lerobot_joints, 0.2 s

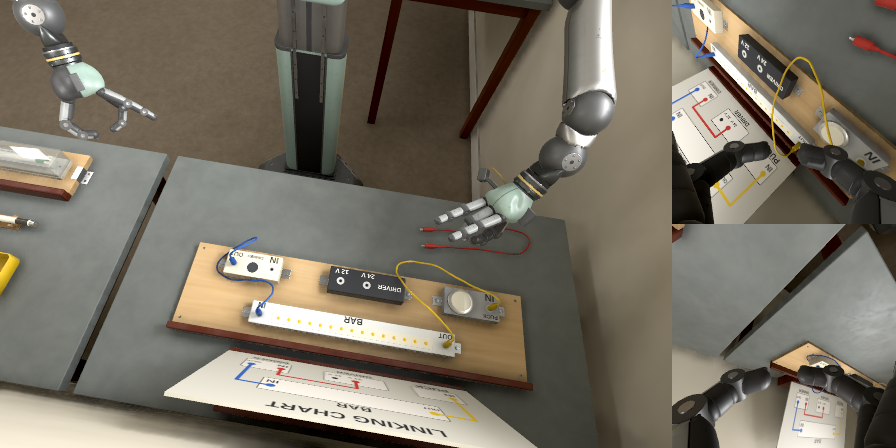R joints 91 91 -101 126 -48 -5 -15, 477 -346 1064, 44 31 -84, -69 72 -10, 22, tips 0 -21 129, 23 103 129, 0 19 131, -23 103 129. L joints 51 82 -65 89 -41 22 36, 575 459 1041, 50 -48 -72, -25 72 -65, 23, tips 0 21 129, 23 -103 129, 0 -19 131, -23 -103 129. Torso joints 862. Base. Camera 937 195 1722, -46 -2 -89, -16 99 6
{"right_j1.pos": 90.6, "right_j2.pos": 90.9, "right_j3.pos": -101.3, "right_j4.pos": 125.5, "right_j5.pos": -48.1, "right_j6.pos": -4.7, "right_j7.pos": -14.7, "right_grip.pos": 18, "right_thumb_x.pos": 0.0, "right_thumb_y.pos": -20.8, "right_thumb_z.pos": 129.1, "right_index_x.pos": 23.0, "right_index_y.pos": 102.5, "right_index_z.pos": 129.1, "right_middle_x.pos": 0.0, "right_middle_y.pos": 19.3, "right_middle_z.pos": 130.8, "right_ring_x.pos": -23.0, "right_ring_y.pos": 102.5, "right_ring_z.pos": 129.0, "left_j1.pos": 51.4, "left_j2.pos": 82.2, "left_j3.pos": -64.8, "left_j4.pos": 88.7, "left_j5.pos": -41.3, "left_j6.pos": 22.0, "left_j7.pos": 36.2, "left_grip.pos": 18, "left_thumb_x.pos": 0.0, "left_thumb_y.pos": 21.2, "left_thumb_z.pos": 129.0, "left_index_x.pos": 23.0, "left_index_y.pos": -102.6, "left_index_z.pos": 129.2, "left_middle_x.pos": 0.0, "left_middle_y.pos": -19.5, "left_middle_z.pos": 130.9, "left_ring_x.pos": -23.0, "left_ring_y.pos": -102.7, "left_ring_z.pos": 129.1, "t1.pos": 862.3, "forward.pos": 0.0, "left.pos": 0.0, "turn_left.pos": 0.0}

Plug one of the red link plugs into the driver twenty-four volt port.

{"right_j1.pos": 90.6, "right_j2.pos": 90.8, "right_j3.pos": -101.3, "right_j4.pos": 125.5, "right_j5.pos": -48.1, "right_j6.pos": -4.7, "right_j7.pos": -14.7, "right_grip.pos": 18, "right_thumb_x.pos": 0.0, "right_thumb_y.pos": -21.3, "right_thumb_z.pos": 129.0, "right_index_x.pos": 23.0, "right_index_y.pos": 103.0, "right_index_z.pos": 129.5, "right_middle_x.pos": 0.0, "right_middle_y.pos": 19.4, "right_middle_z.pos": 130.8, "right_ring_x.pos": -23.0, "right_ring_y.pos": 102.4, "right_ring_z.pos": 129.2, "left_j1.pos": 54.6, "left_j2.pos": 81.4, "left_j3.pos": -66.2, "left_j4.pos": 88.1, "left_j5.pos": -49.8, "left_j6.pos": 22.5, "left_j7.pos": 13.5, "left_grip.pos": 18, "left_thumb_x.pos": 0.0, "left_thumb_y.pos": 21.0, "left_thumb_z.pos": 129.1, "left_index_x.pos": 23.0, "left_index_y.pos": -102.4, "left_index_z.pos": 129.4, "left_middle_x.pos": 0.0, "left_middle_y.pos": -19.4, "left_middle_z.pos": 131.0, "left_ring_x.pos": -23.0, "left_ring_y.pos": -102.4, "left_ring_z.pos": 129.5, "t1.pos": 862.2, "forward.pos": 0.0, "left.pos": -0.1, "turn_left.pos": 0.0}
